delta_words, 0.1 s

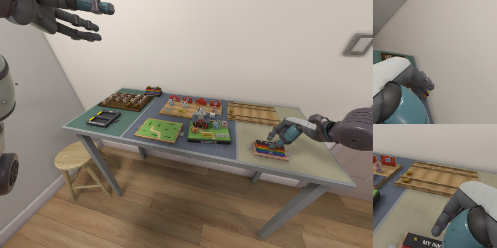R 360 408 406, -42 90 13, 28 -1 96, 12, tips 21 35 154, 23 80 154, 9 54 87. L -227 8 443, 72 21 66, 69 -33 -64, 119, tips 21 14 152, 30 -130 154, 6 -130 154. Base. Camera 454, 0 62 79, 100 0 0

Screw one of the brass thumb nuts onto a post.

R open 3t500498500i499501500m500500502 L right 0 B500500500
